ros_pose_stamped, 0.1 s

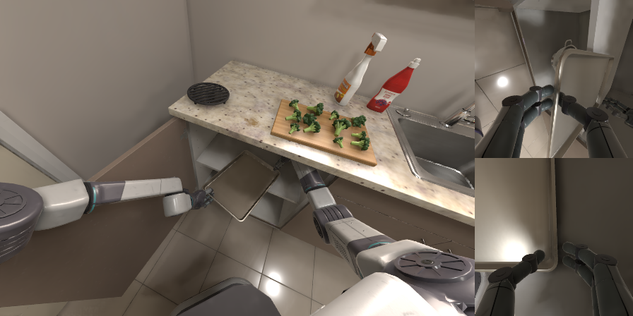R 617 -537 48, 13 18 -98, 48 -87 -10, 26, tips 0 -22 146, 12 21 147, -12 21 147. L 577 -128 20, 29 -64 -71, 37 -61 70, 0, tips 0 9 145, 12 -8 146, -12 -8 146. Camera 231 -37 759, 56 -32 -77, -38 -92 11
right_pose: {position: {x: 0.6172, y: -0.5371, z: 0.0477}, orientation: {x: -0.963, y: -0.245, z: -0.085, w: 0.071}}
right_gripper: {position: 0.0264}
right_thumb: {thumb_x: 0.0000, thumb_y: -0.0222, thumb_z: 0.1457}
right_index: {index_x: 0.0115, index_y: 0.0215, index_z: 0.1469}
right_middle: {middle_x: -0.0115, middle_y: 0.0211, middle_z: 0.1467}
left_pose: {position: {x: 0.5767, y: -0.1278, z: 0.0204}, orientation: {x: 0.894, y: 0.236, z: 0.064, w: 0.376}}
left_gripper: {position: 0.0000}
left_thumb: {thumb_x: 0.0000, thumb_y: 0.0086, thumb_z: 0.1447}
left_index: {index_x: 0.0115, index_y: -0.0076, index_z: 0.1458}
left_middle: {middle_x: -0.0115, middle_y: -0.0082, middle_z: 0.1458}

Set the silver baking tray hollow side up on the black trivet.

right_pose: {position: {x: 0.6169, y: -0.5357, z: 0.0426}, orientation: {x: -0.963, y: -0.244, z: -0.085, w: 0.071}}
right_thumb: {thumb_x: 0.0000, thumb_y: -0.0223, thumb_z: 0.1457}
right_index: {index_x: 0.0115, index_y: 0.0216, index_z: 0.1468}
right_middle: {middle_x: -0.0115, middle_y: 0.0212, middle_z: 0.1466}
left_pose: {position: {x: 0.5772, y: -0.1278, z: 0.0213}, orientation: {x: 0.893, y: 0.236, z: 0.065, w: 0.378}}
left_gripper: {position: 0.0002}
left_thumb: {thumb_x: 0.0000, thumb_y: -0.0129, thumb_z: 0.1323}
left_index: {index_x: 0.0115, index_y: 0.0093, index_z: 0.1374}
left_middle: {middle_x: -0.0115, middle_y: 0.0079, middle_z: 0.1387}
